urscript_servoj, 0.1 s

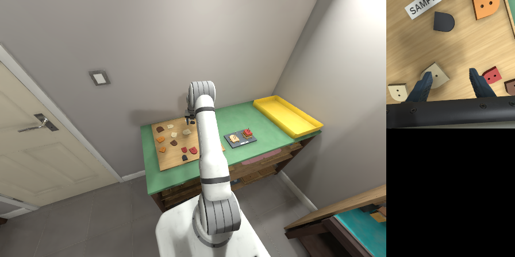R joints 17 55 76 0 50 12, 683 -197 881, 0 0 -100, -48 -88 1, 64. Torso joints 544. Base. Head -25 45. Camera -2 116 1578, 64 -30 -71, -42 -91 0
servoj([0.3041, 0.9513, 1.3253, -0.0069, 0.8673, 0.2032])
rq_move(107)
set_torso([0.544])
set_base([0.000, 0.000, 0.0000])
set_head([-0.4340, 0.7851])

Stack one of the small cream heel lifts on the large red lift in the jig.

servoj([0.2328, 1.0004, 1.2384, 0.0051, 0.9028, 0.1105])
set_base([0.000, 0.000, -0.0004])
set_head([-0.4353, 0.7850])
